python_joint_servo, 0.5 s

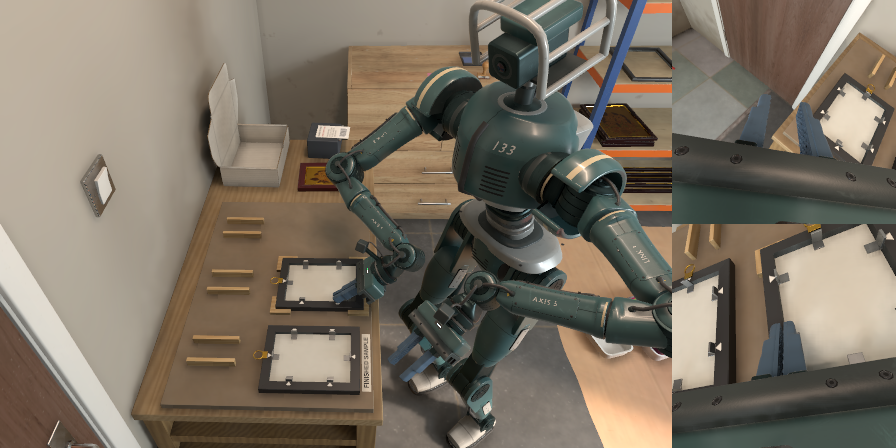R joints 61 11 -101 100 12 -107 -55, 460 -42 891, 73 -33 -60, -49 -86 -13, 2. L joints 101 70 -118 132 22 -58 -92, 494 269 1039, 82 0 -57, 0 -100 0, 30. Torso joints 454. Base. Camera 832 672 1870, -34 -66 -67, -88 47 -2
right.servo_j([1.060, 0.186, -1.755, 1.746, 0.207, -1.861, -0.963])
right.gripper.move(0.002)
left.servo_j([1.763, 1.226, -2.067, 2.296, 0.389, -1.008, -1.610])
left.gripper.move(0.030)
torso.move(0.454)
base.move(0.000, 0.000, 0.000)

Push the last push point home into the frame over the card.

right.servo_j([1.075, 0.158, -1.748, 1.712, 0.276, -1.903, -1.041])
right.gripper.move(0.000)
left.servo_j([1.765, 1.226, -2.066, 2.298, 0.392, -1.010, -1.612])
base.move(0.000, 0.000, 0.001)
